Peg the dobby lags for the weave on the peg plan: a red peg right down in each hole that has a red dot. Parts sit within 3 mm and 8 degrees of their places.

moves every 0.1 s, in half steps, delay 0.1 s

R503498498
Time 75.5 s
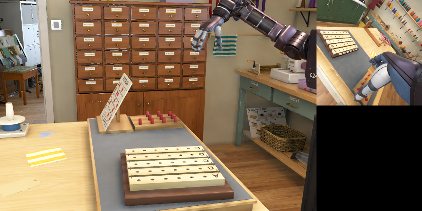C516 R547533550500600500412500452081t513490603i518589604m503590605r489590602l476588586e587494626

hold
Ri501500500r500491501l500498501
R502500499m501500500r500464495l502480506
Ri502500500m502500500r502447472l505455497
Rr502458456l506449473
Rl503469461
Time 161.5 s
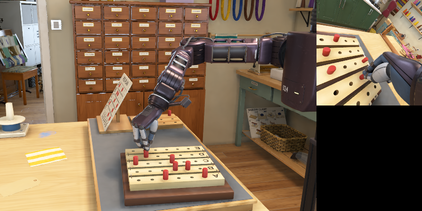C516 R493595473500600500423499436000t512536604i520541605m505542604r492534551l482533546e532536550

R501522497
hold
hold
R499502498
R499484506502502499500t502506498
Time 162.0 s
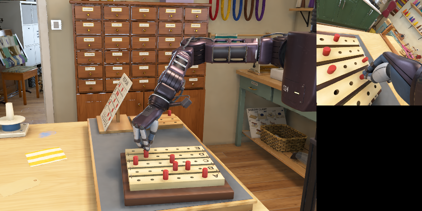C516 R493595473500600500423500436000t512536604i520540605m505542604r492535550l482534545e532536550

R498464540500512500500t501501499i500501500m500502501r500500501l500500501
R501452581500522500500t500492500i500509501m500509501r500500502l500500502
R503462620500530500500t500487500i500514501m500514501l500500503
R504480636500532500500t501488500i501515500r500500502
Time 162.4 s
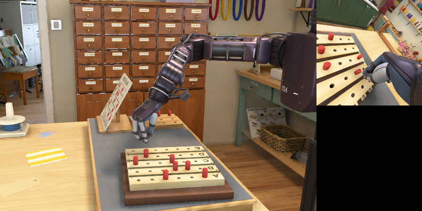C516 R493589484500600500417500444001t512532604i520543606m505548605r492535552l482534547e535531562

R502494640500534500500i500512499
R501500639500536500500i500506499r500500502l500500501e554496596
R501502639502536499500e559496588
R501506639502536499500e560502580
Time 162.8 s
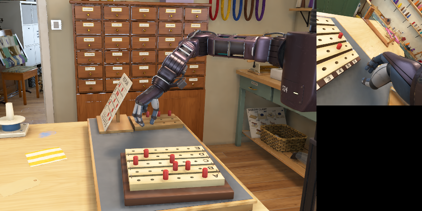C516 R492588512500600499406499466022t513522604i520557605m505557605r492535554l482534549e546531582

R501514639502536499500r500499501e563510573
R501524639500536500500l500499501e566512567
R500530637500534500500
R500528637502534499500r500500501
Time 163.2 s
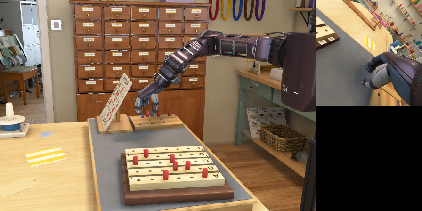C516 R492592541500600499400500490023t513522604i520557605m505557605r492534555l482533550e559533596

R499524640502536499500
R499520640503534501500
R501512631501526502500
R501508621501518502500
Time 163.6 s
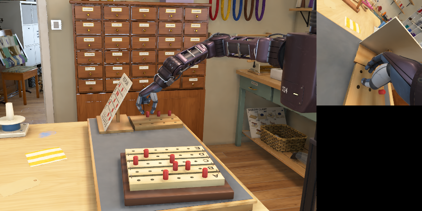C516 R492596569500600500401500514023t513522604i520557605m505557605r492534556l482533550e570535604

R500506594
R500506562
R500502529
hold
